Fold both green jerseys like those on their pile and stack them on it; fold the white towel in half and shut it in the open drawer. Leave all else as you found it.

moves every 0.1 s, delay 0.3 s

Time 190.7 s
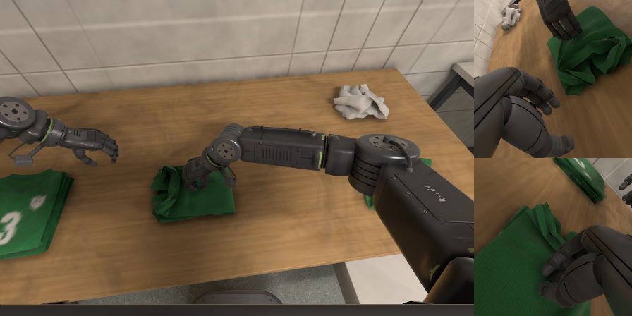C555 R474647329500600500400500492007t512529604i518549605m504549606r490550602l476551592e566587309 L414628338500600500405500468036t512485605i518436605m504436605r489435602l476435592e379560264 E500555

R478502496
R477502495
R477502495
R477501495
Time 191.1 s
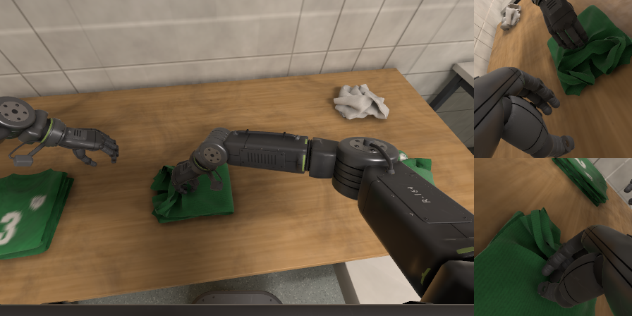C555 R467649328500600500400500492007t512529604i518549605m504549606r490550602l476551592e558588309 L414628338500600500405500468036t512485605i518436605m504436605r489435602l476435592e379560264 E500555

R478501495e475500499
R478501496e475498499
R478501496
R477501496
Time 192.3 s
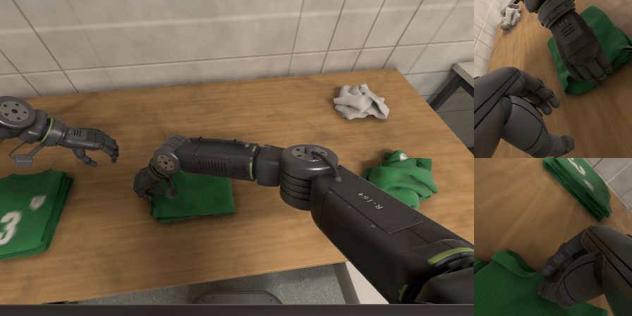C555 R441651324500600499400500492007t512529604i518549605m504549606r490550602l476551592e532589304 L415627338500600500405500468036t512485605i518436605m504436605r489435602l476435592e379560264 E500555

R485495494501502500500
R489489490501505500500
R492484487500508500500e501498502
R495479484500509500500e506501503
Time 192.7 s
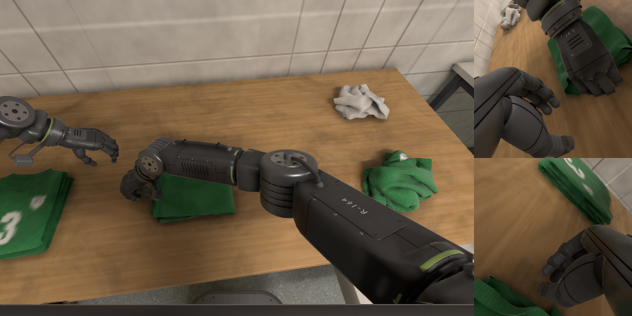C555 R434651323500600500400500493007t512529604i518549605m504549606r490550602l476551592e524587301 L415627338500600500405500468036t512485605i518436605m504436605r489435602l476435592e380560264 E500555

R497478484500509500500
R501479486501508500500
R504481487500507500500
R508483488500506500500
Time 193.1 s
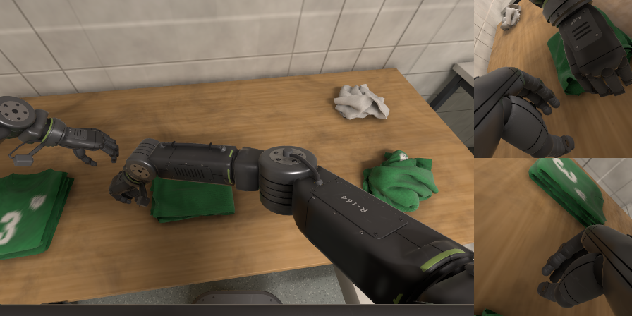C555 R432646319500600500400500501007t512529604i518549605m504549606r490550602l476551592e525586302 L415627338500600500405500468036t512485605i518436605m504436605r489435602l476435592e380560264 E500555

R510485490500505500500
R508490493
hold
hold
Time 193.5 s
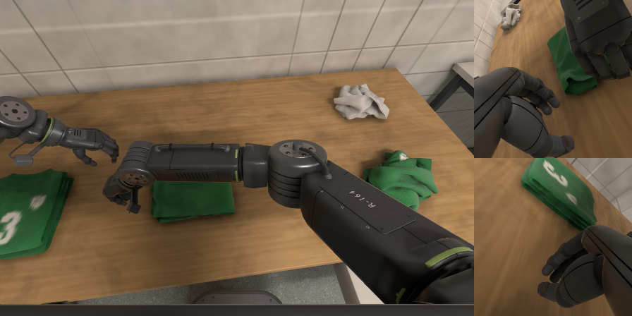C555 R433639315500600500400500510007t512529604i518549605m504549606r490550602l476551592e529585304 L415627338500600500405500468036t512485605i518436605m504436605r489435602l476435592e380560264 E500555

hold
R507494496499502501500
R513488493499504501500
R519485492500505501500
R521485491500505500500
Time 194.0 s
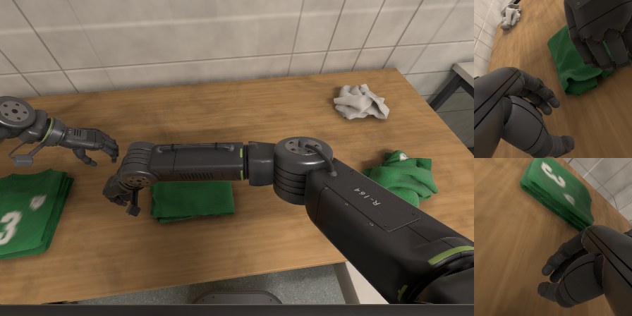C555 R434638314501600500401501512007t512529604i518549605m504549606r490550602l476551592e532585306 L415627338500600500405500468036t512485605i518436605m504436605r489435602l476435592e380560264 E500555

R523485492500504500500
R524486492500504500500
R525487493500503500500
R526488494499503500500
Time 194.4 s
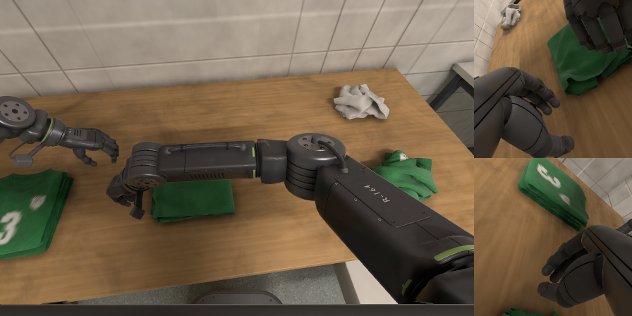C555 R440633311499600500402499518007t512529604i518549605m504549606r490550602l476551592e540585308 L415627338500600500405500468036t512485605i518436605m504436605r489435602l476435592e379560264 E500555

R526489495499503499500
R526490496499504499500e522495505
R525491496500504499500
R524492497500503500500t500499500i500501500m500501500r500501500l500501500
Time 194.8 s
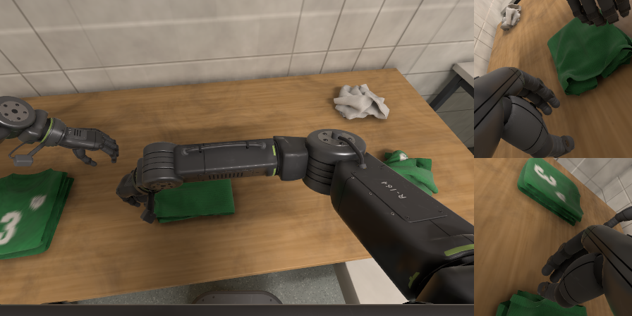C555 R449628309499600500402499522007t512529604i518549605m504549606r490550602l476551592e548584310 L415627338500600500405500468036t512485605i518436605m504436605r489435602l476435592e380560264 E500555

R523493498500503500500
R523495499500503500500t500498500i500502500m500503499r500503500l500502500
R523496499500503499500i500502500r500502500
R522496500500503499500t500498500i500503500m500503500r500503500l500503500
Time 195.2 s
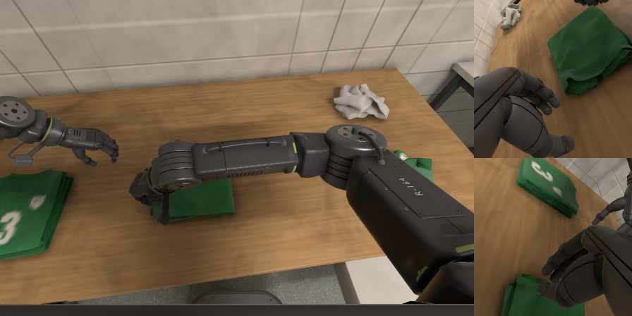C555 R456626308499600500403500526008t512529604i518549605m504549606r490550602l476551592e554583311 L414627338500600500405500468036t512485605i518436605m504436605r489435602l476435592e379560264 E500555

R522495500500503500500t501498500
R522495500500504500500t501497500i500503500m500503500r500503500l500503500
R523496500m500502500
R523496500499503500500t500497500i500502500m500502500r500502500l501502500
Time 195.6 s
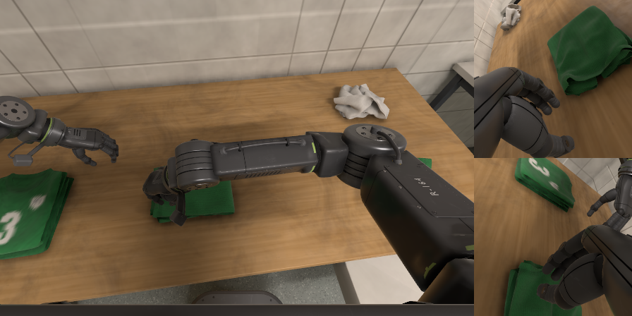C555 R464624309500600500404500529012t512527604i518552605m504552605r489552602l476554592e561583311 L414627338500600500405500468036t512485605i518436605m504436605r489435602l476435592e379560264 E500555

R523496500499503500500i500502500m500502500r500502500l501502500
R523496500500503500500t500497500i500503500m500503500r500503500l500503500
R524497501500503500500
R525497501500503499500t500497500i500503500m500502500r500502500l500503500e522494496
